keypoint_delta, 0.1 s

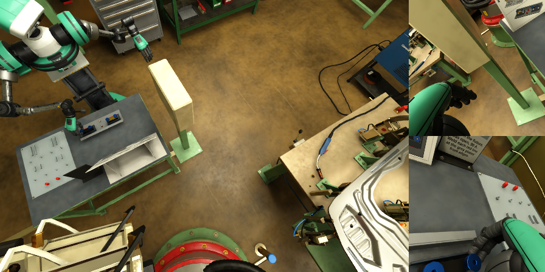R -858 1227 488, 0 100 0, -17 0 -99, 17, tips 14 30 124, 24 63 125, 6 61 125, -10 43 56, -22 42 51. L -419 1037 999, 0 100 0, -63 0 78, 96, tips 15 12 123, 21 -106 124, 4 -106 125, -13 -107 122, -28 -104 102. Base. Camera 1415, 2 94 35, 100 -2 0

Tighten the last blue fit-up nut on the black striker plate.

R502499501501500484502500514t505512497i499494498m500492497r500500500l500500500 L501500500 B500500500
